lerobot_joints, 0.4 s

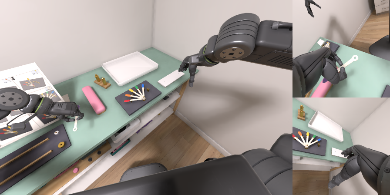R joints 144 70 -121 135 83 -75 64, 421 -238 1074, 0 0 -100, 100 0 0, 81, tips 13 -10 103, 18 89 104, 3 90 105, -11 90 102, -24 88 86. L joints 67 82 -71 121 114 -63 -50, 387 258 927, -1 0 -100, -15 99 0, 1, tips 15 -29 90, 16 -47 92, 6 -38 53, -8 -35 47, -18 -35 43. Torso joints 670. Base. Camera 128 -14 1335, 63 -12 -77, -18 -98 0
{"right_j1.pos": 143.9, "right_j2.pos": 70.3, "right_j3.pos": -121.1, "right_j4.pos": 135.1, "right_j5.pos": 83.1, "right_j6.pos": -75.4, "right_j7.pos": 64.1, "right_grip.pos": 100, "right_thumb_x.pos": 12.6, "right_thumb_y.pos": -10.4, "right_thumb_z.pos": 103.3, "right_index_x.pos": 17.7, "right_index_y.pos": 89.0, "right_index_z.pos": 104.3, "right_middle_x.pos": 3.3, "right_middle_y.pos": 89.6, "right_middle_z.pos": 105.3, "right_ring_x.pos": -10.5, "right_ring_y.pos": 89.9, "right_ring_z.pos": 102.2, "right_little_x.pos": -23.7, "right_little_y.pos": 87.8, "right_little_z.pos": 85.8, "left_j1.pos": 67.4, "left_j2.pos": 82.3, "left_j3.pos": -70.7, "left_j4.pos": 120.6, "left_j5.pos": 113.5, "left_j6.pos": -63.5, "left_j7.pos": -50.5, "left_grip.pos": 1, "left_thumb_x.pos": 14.8, "left_thumb_y.pos": -28.7, "left_thumb_z.pos": 90.4, "left_index_x.pos": 15.7, "left_index_y.pos": -47.1, "left_index_z.pos": 91.7, "left_middle_x.pos": 5.7, "left_middle_y.pos": -37.8, "left_middle_z.pos": 53.0, "left_ring_x.pos": -8.1, "left_ring_y.pos": -35.2, "left_ring_z.pos": 47.5, "left_little_x.pos": -18.2, "left_little_y.pos": -34.6, "left_little_z.pos": 43.2, "t1.pos": 669.9, "forward.pos": 0.0, "left.pos": 0.0, "turn_left.pos": 0.0}

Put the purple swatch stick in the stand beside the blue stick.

{"right_j1.pos": 143.9, "right_j2.pos": 70.4, "right_j3.pos": -121.1, "right_j4.pos": 135.2, "right_j5.pos": 83.1, "right_j6.pos": -75.4, "right_j7.pos": 64.1, "right_grip.pos": 100, "right_thumb_x.pos": 12.5, "right_thumb_y.pos": -10.3, "right_thumb_z.pos": 103.3, "right_index_x.pos": 17.8, "right_index_y.pos": 89.0, "right_index_z.pos": 104.3, "right_middle_x.pos": 3.3, "right_middle_y.pos": 89.6, "right_middle_z.pos": 105.3, "right_ring_x.pos": -10.6, "right_ring_y.pos": 89.9, "right_ring_z.pos": 102.2, "right_little_x.pos": -23.7, "right_little_y.pos": 87.8, "right_little_z.pos": 85.8, "left_j1.pos": 73.3, "left_j2.pos": 59.3, "left_j3.pos": -74.2, "left_j4.pos": 112.0, "left_j5.pos": 108.0, "left_j6.pos": -67.0, "left_j7.pos": -45.5, "left_grip.pos": 0, "left_thumb_x.pos": 15.5, "left_thumb_y.pos": -32.9, "left_thumb_z.pos": 87.8, "left_index_x.pos": 16.4, "left_index_y.pos": -42.5, "left_index_z.pos": 89.4, "left_middle_x.pos": 5.7, "left_middle_y.pos": -37.8, "left_middle_z.pos": 52.9, "left_ring_x.pos": -8.2, "left_ring_y.pos": -34.5, "left_ring_z.pos": 48.1, "left_little_x.pos": -18.0, "left_little_y.pos": -34.7, "left_little_z.pos": 43.3, "t1.pos": 670.1, "forward.pos": -0.1, "left.pos": 0.0, "turn_left.pos": 0.0}
